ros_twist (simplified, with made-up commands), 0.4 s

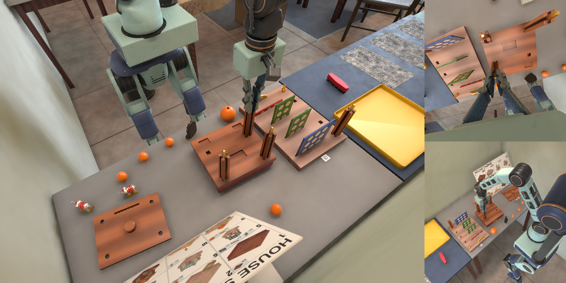R 472 110 167, -1 1 -100, -7 -100 -1, 7. Base. Camera 804 -210 629, -50 29 -81, 54 84 -4

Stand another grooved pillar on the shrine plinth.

twist: {linear: {x: -0.004, y: 0.000, z: -0.024}, angular: {x: 0.00, y: 0.00, z: 0.00}}
gripper: {position: 0.000}
cmd_vel: {linear: {x: 0.000, y: 0.000}, angular: {z: 0.000}}
